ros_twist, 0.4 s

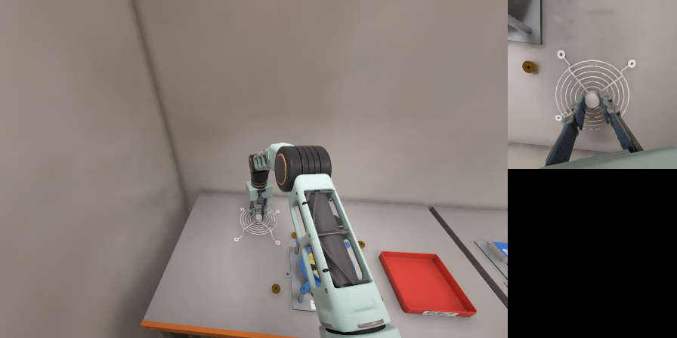R 635 189 868, 0 -1 -100, -39 92 0, 31. Base. Camera 7 144 1575, 81 9 -59, 11 -99 0

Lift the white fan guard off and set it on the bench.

twist: {linear: {x: 0.001, y: 0.000, z: -0.001}, angular: {x: 0.00, y: 0.00, z: 0.00}}
gripper: {position: 0.050}
cmd_vel: {linear: {x: 0.000, y: 0.000}, angular: {z: 0.000}}
